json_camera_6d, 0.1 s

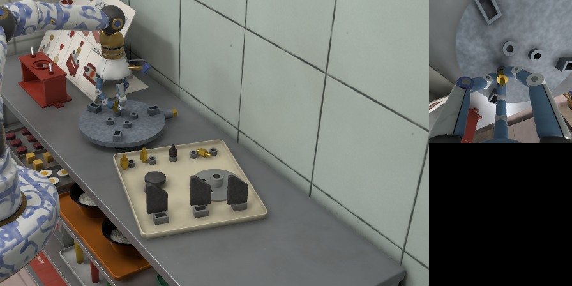R -278 -109 1998, -3 85 53, -52 44 -73, 14, tips 0 -14 146, 22 2 147, -8 6 145. Base. Camera 1040, 4 -85 -53
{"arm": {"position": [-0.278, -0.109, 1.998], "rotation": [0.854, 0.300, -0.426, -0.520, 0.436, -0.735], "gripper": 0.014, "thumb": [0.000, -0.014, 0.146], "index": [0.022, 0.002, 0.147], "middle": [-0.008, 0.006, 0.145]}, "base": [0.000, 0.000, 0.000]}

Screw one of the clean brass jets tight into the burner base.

{"arm": {"position": [-0.278, -0.109, 1.996], "rotation": [0.853, 0.302, -0.427, -0.521, 0.435, -0.734], "gripper": 0.016, "thumb": [0.000, -0.014, 0.145], "index": [0.022, 0.002, 0.146], "middle": [-0.009, 0.008, 0.145]}, "base": [0.000, 0.000, 0.000]}
